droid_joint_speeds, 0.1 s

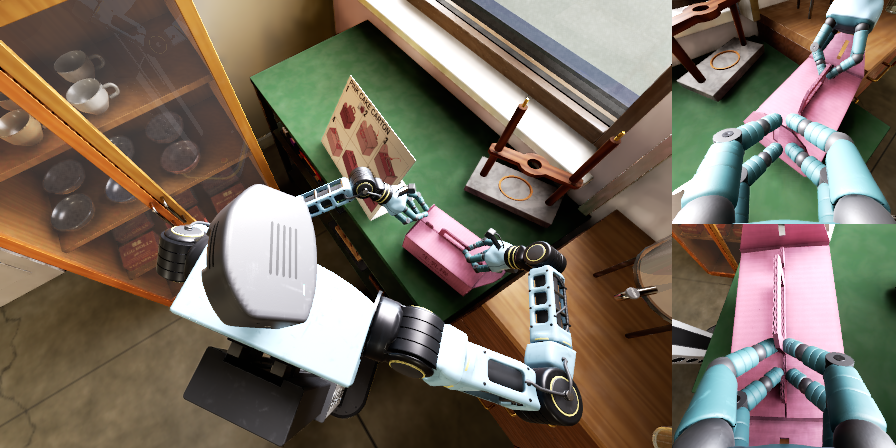R joints -13 68 1 96 101 -69 22, 415 -366 125, 17 55 -82, 91 -41 -8, 1, tips 19 -12 129, 19 5 128, -19 10 127, -19 -8 130. L joints 37 1 -52 82 -127 57 -120, 474 -186 173, 15 -77 -62, -98 -20 0, 2, tips 19 9 131, 19 -9 131, -19 -9 131, -19 9 131. Torso joints 866. Base. Camera -10 -177 1065, 37 22 -90, 36 -93 -8

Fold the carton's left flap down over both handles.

[-0.01, 0.00, 0.01, 0.00, 0.00, 0.00, 0.00, 1.00, 0.000, 0.000, 0.000, 0.000, 0.000, 0.000, 0.000, 0.000, 0.000, 0.000, 0.000, 0.000, 0.00, -0.19, -0.14, -0.19, -0.13, -0.14, 0.08, 0.98, 0.000, 0.000, 0.000, 0.000, 0.000, 0.000, 0.000, 0.000, 0.000, 0.000, 0.000, 0.000, 0.000, 0.000, 0.000, 0.00]
